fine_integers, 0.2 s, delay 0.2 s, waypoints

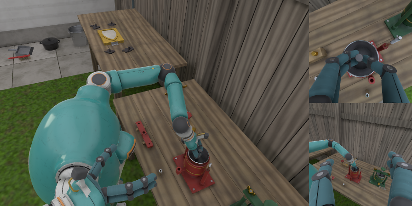R 186 -252 1336, 77 63 -10, 64 -74 21, 126, tips 0 -75 146, 12 74 147, -12 74 147. L 505 27 932, 50 -1 -86, -15 -99 -7, 7, tips 0 12 144, 12 -12 146, -12 -12 146. Base. Camera 205 -512 1794, 9 71 -70, 100 -8 5
18609,-25234,133615,-19092,-9167,-18650,12610,0,-7489,14559,1151,7362,14675,-1151,7362,14675,50517,2718,93247,-29925,2529,-8070,695,0,1211,14433,1151,-1196,14617,-1151,-1193,14612,0,0,0

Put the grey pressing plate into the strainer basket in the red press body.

18507,-25247,133680,-19120,-9156,-18601,12610,0,-7487,14559,1152,7360,14675,-1152,7360,14675,50517,2718,90447,-29954,2540,-7963,0,0,-1456,12960,1152,1110,13456,-1151,1188,13411,19,-51,-4
